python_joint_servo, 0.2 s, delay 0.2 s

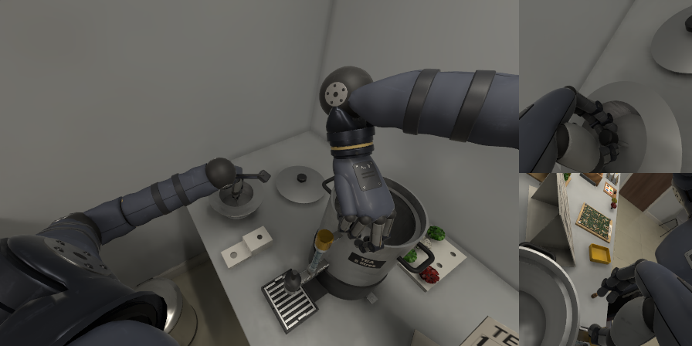R joints 111 0 -105 85 -47 109 35, 391 5 330, 0 0 -100, -68 -73 0, 37, tips 15 21 124, 24 72 126, 6 73 125, -10 40 66, -21 39 60. L joints 15 50 -27 114 19 -82 64, 501 344 103, 0 0 -100, -88 -47 0, 13, tips 15 -31 124, 24 -58 126, 5 -61 124, -10 -43 56, -22 -42 51. Torso joints 721. Base. Camera 121 41 684, 61 35 -71, 50 -87 0
right.servo_j([1.932, 0.005, -1.828, 1.491, -0.825, 1.899, 0.602])
right.gripper.move(0.037)
right.move_thumb(0.015, 0.021, 0.124)
right.move_index(0.024, 0.072, 0.126)
right.move_middle(0.006, 0.073, 0.125)
right.move_ring(-0.010, 0.040, 0.066)
right.move_little(-0.021, 0.039, 0.060)
left.servo_j([0.253, 0.879, -0.468, 1.991, 0.328, -1.429, 1.112])
left.gripper.move(0.013)
left.move_thumb(0.015, -0.031, 0.124)
left.move_index(0.024, -0.058, 0.126)
left.move_middle(0.005, -0.061, 0.124)
left.move_ring(-0.010, -0.043, 0.056)
left.move_little(-0.022, -0.042, 0.051)
torso.move(0.721)
base.move(0.000, 0.000, 0.000)

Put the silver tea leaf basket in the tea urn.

right.servo_j([2.086, 0.047, -1.942, 1.659, -0.977, 1.866, 0.124])
right.move_middle(0.006, 0.074, 0.125)
left.servo_j([0.446, 0.944, -0.429, 2.160, 0.616, -1.551, 0.879])
left.gripper.move(0.000)
left.move_thumb(0.017, -0.049, 0.118)
left.move_index(0.022, -0.048, 0.122)
left.move_middle(0.005, -0.053, 0.121)
left.move_ring(-0.010, -0.044, 0.056)
left.move_little(-0.021, -0.041, 0.051)
